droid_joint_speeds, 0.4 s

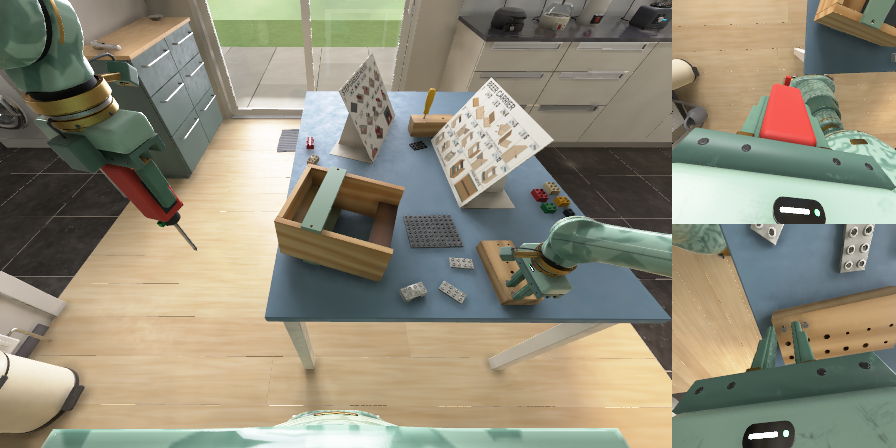R joints 81 69 -113 93 99 -64 -45, 401 -440 58, 0 0 -100, 100 1 0, 22. L joints 120 60 -100 117 144 -115 79, 402 273 377, 1 -2 -100, -27 -96 2, 42. Torso joints 383. Base. Head 0 50. Camera 129 0 635, 64 0 -77, 0 -100 0

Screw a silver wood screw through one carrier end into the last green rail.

[-0.03, -0.03, 0.00, -0.04, -0.01, 0.04, -0.02, 0.80, 0.00, 0.00, 0.00, 0.00, 0.00, 0.00, 0.00, 0.71, 0.000, 0.000, 0.000, 0.000, 0.00, 0.00]
